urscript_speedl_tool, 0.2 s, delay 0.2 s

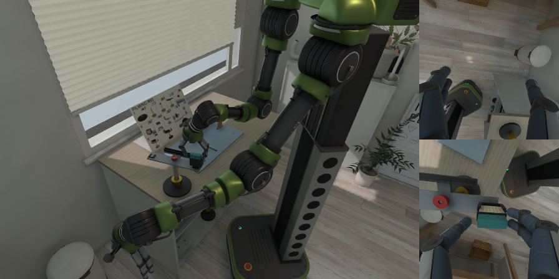R -60 738 862, 5 100 2, 99 -4 -13, 62, tips 0 -40 146, 12 39 146, -12 40 147. L -243 783 405, -9 100 -4, -84 -6 54, 126, tips 0 75 145, 12 -74 147, -12 -74 147. Base. Camera 1803, 1 60 80, 100 -1 0

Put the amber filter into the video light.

speedl(in_tool([0.082, -0.059, -0.069, 0.09, -0.05, 0.32]), a=5) # right
rq_move(127) # right
set_thumb([0.000, -0.005, 0.000]) # right
set_index([0.000, 0.000, 0.000]) # right
set_middle([0.000, 0.000, 0.000]) # right
speedl(in_tool([0.000, 0.000, 0.000, 0.00, 0.00, 0.00]), a=5) # left
rq_move(0) # left
set_thumb([0.000, 0.000, 0.000]) # left
set_index([0.000, 0.000, 0.000]) # left
set_middle([0.000, 0.000, 0.000]) # left
set_base([0.000, 0.000, 0.00])
